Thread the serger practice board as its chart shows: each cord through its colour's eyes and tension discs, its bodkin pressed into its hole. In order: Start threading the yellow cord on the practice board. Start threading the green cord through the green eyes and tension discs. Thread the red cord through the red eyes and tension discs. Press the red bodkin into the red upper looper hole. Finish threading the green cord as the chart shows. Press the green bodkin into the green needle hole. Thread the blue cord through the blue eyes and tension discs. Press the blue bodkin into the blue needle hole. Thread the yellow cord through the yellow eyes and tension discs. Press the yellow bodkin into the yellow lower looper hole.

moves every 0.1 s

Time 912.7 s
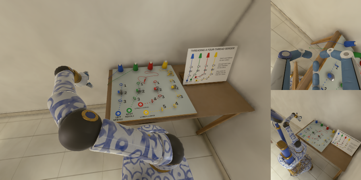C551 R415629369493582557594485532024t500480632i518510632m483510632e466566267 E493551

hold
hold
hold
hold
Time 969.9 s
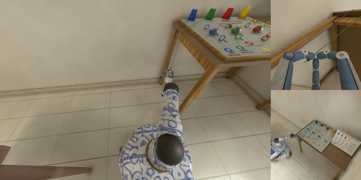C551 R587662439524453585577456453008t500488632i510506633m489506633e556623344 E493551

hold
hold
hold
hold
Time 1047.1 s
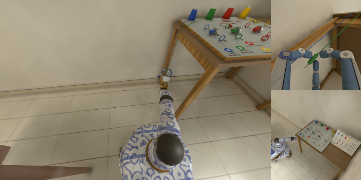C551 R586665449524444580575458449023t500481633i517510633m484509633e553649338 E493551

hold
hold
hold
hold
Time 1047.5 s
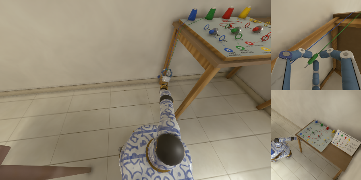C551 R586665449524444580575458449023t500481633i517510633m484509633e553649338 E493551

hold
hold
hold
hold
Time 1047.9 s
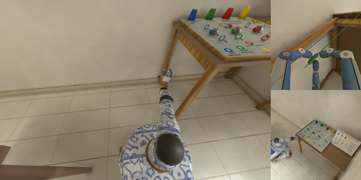C551 R586665449524444580575458449023t500481633i517510633m484509633e553649338 E493551

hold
R499498500t500502500i498499500m501499500
R497497499t500503499i497498499m503498499
Rt500501500i498499500m501499500
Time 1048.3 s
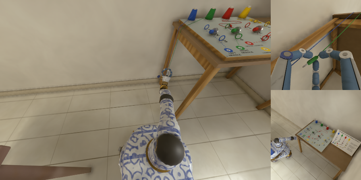C551 R585665449523444580575458449019t500483632i515509632m485508632e553647339 E493551

hold
hold
hold
hold
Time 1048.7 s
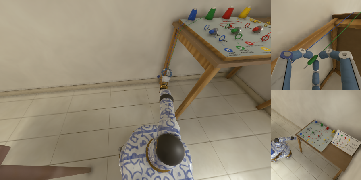C551 R585665449524444580575458449019t500482633i515509633m485508633e553647339 E493551

hold
hold
hold
hold
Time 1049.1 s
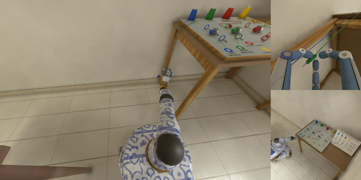C551 R585665449524444580575458449019t500482633i515509633m485508633e553647339 E493551

hold
hold
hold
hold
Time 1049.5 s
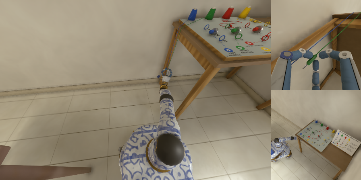C551 R585665449524444580575458449019t500482633i515509633m485508633e553647339 E493551

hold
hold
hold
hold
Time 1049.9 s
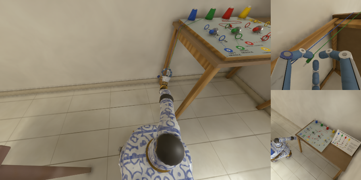C551 R585665449524444580575458449019t500482633i515509633m485508633e553647339 E493551

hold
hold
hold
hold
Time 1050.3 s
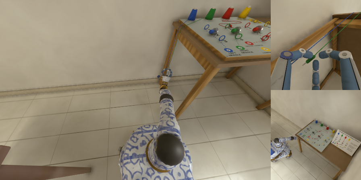C551 R585665449524444580575458449019t500482633i515509633m485508633e553647339 E493551

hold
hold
R499502496t500498500i502501500m498502500
R498504493
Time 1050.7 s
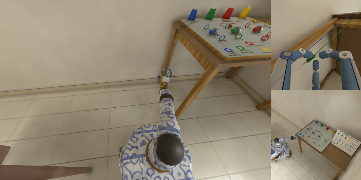C551 R585666447524444580575458449021t500481633i516509633m484509633e553646340 E493551

R497503491
R497504491
R497504491
R497504492
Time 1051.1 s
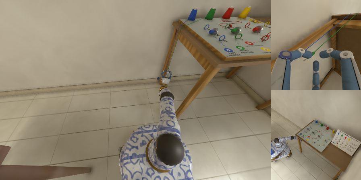C551 R583667443524445580575458449023t500480633i517510633m483510633e553642341 E493551

R498502495
R500500498
hold
hold
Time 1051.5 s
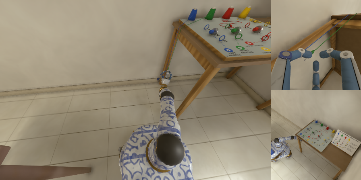C551 R583668443524444580575458449023t500480633i517510633m483510633e553641341 E493551

hold
hold
hold
hold
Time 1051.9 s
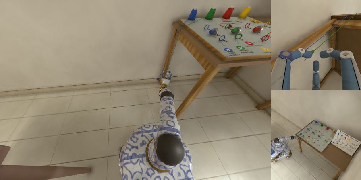C551 R583668443524444580575458449023t500480633i517510633m483510633e553641341 E493551

hold
hold
hold
hold
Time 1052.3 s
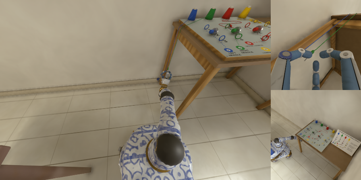C551 R583668443524444580575458449023t500480633i517510633m483510633e553642341 E493551

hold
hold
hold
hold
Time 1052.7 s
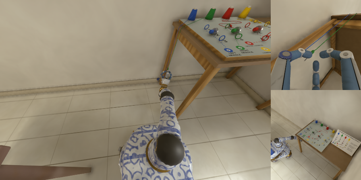C551 R583668443524444580575458449023t500480633i517510633m483510633e553641341 E493551

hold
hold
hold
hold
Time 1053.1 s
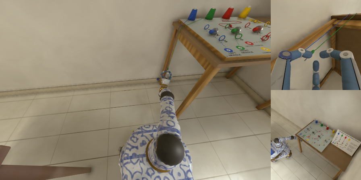C551 R583668443524444580575458449023t500480633i517510633m483510633e553641341 E493551

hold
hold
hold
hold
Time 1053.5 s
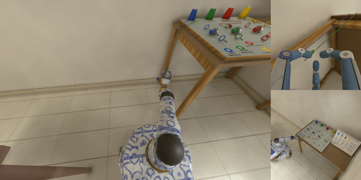C551 R583668443524444580575458449023t500480633i517510633m483510633e553641341 E493551

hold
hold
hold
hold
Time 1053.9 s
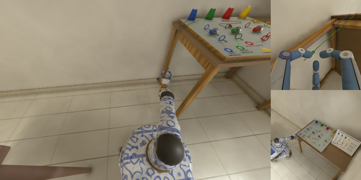C551 R583668443524444580575458449023t500480633i517510633m483510633e553641341 E493551

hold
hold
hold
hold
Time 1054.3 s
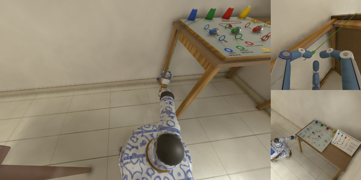C551 R583668443524444580575458449023t500480633i517510633m483510633e553641341 E493551

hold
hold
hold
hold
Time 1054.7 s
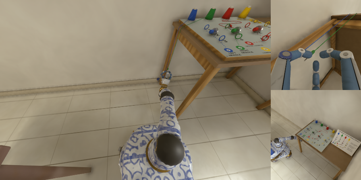C551 R583668443524444580575458449023t500480633i517510633m483510633e553641341 E493551

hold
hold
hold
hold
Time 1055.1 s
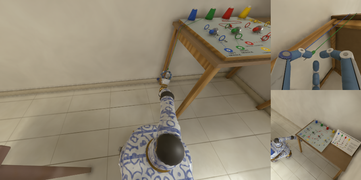C551 R583668443524444580575458449023t500480633i517510633m483510633e553641341 E493551

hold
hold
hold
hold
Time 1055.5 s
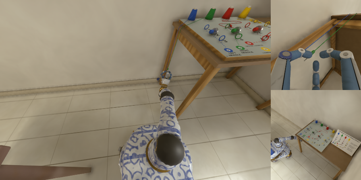C551 R583668443524444580575458449023t500480633i517510633m483510633e553641341 E493551

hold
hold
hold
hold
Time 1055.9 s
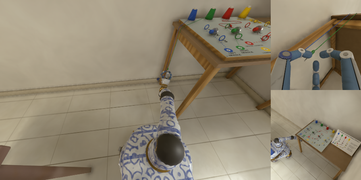C551 R583668443524444580575458449023t500480633i517510633m483510633e553641341 E493551

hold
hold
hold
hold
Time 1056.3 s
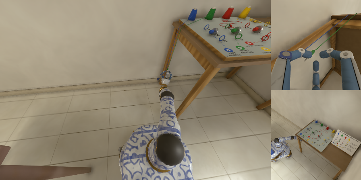C551 R583668443524444580575458449023t500480633i517510633m483510633e553641341 E493551

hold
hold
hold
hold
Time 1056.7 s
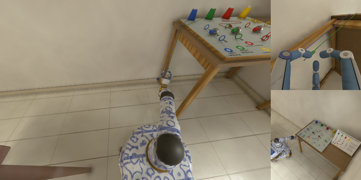C551 R583668443524444580575458449023t500480633i517510633m483510633e553641341 E493551

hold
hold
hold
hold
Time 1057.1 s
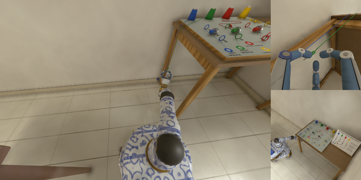C551 R583668443524444580575458449023t500480633i517510633m483510633e553641341 E493551

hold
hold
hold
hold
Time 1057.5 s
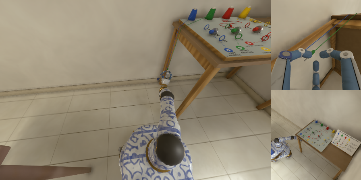C551 R583668443524444580575458449023t500480633i517510633m483510633e553641341 E493551

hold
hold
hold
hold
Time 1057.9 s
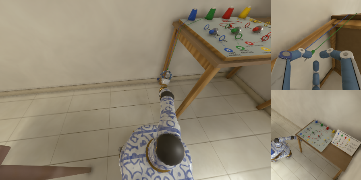C551 R583668443524444580575458449023t500480633i517510633m483510633e553641341 E493551

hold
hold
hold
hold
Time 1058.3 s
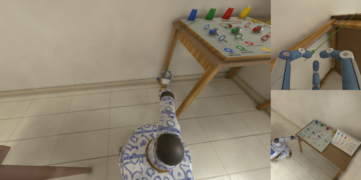C551 R583668443524444580575458449023t500480633i517510633m483510633e553641341 E493551

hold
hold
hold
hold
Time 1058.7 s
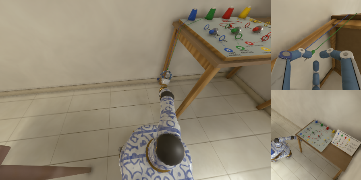C551 R583668443524444580575458449023t500480633i517510633m483510633e553641341 E493551

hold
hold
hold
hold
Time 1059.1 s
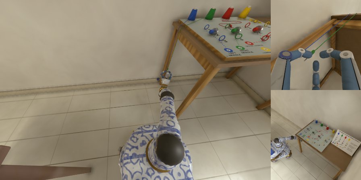C551 R583668443524444580575458449023t500480633i517510633m483510633e553641341 E493551

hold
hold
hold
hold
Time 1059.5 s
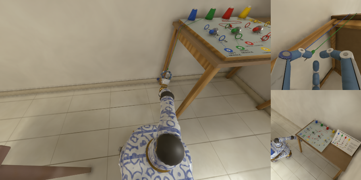C551 R583668443524444580575458449023t500480633i517510633m483510633e553641341 E493551

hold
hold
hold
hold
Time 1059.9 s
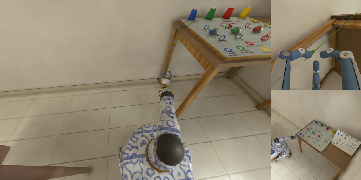C551 R583668443524444580575458449023t500480633i517510633m483510633e553641341 E493551

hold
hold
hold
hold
